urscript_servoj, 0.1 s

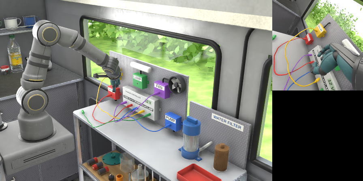R joints 4 12 -2 118 -113 -37 81, 495 63 188, 11 11 -99, 74 66 16, 13, tips 14 21 91, 14 58 91, 5 36 62. Torso joints 578. Base. Camera -295 -1134 747, 57 74 -37, 79 -61 -1
servoj([0.0737, 0.2051, -0.0402, 2.0545, -1.9752, -0.6428, 1.4075])
rq_move(214)
set_thumb([0.014, 0.021, 0.091])
set_index([0.014, 0.058, 0.091])
set_middle([0.005, 0.036, 0.062])
set_torso([0.578])
set_base([0.000, 0.000, 0.0000])

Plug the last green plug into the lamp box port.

servoj([-0.0208, 0.1249, 0.0731, 2.2912, -1.4970, -0.3886, 1.3540])
rq_move(213)
set_thumb([0.014, 0.021, 0.090])
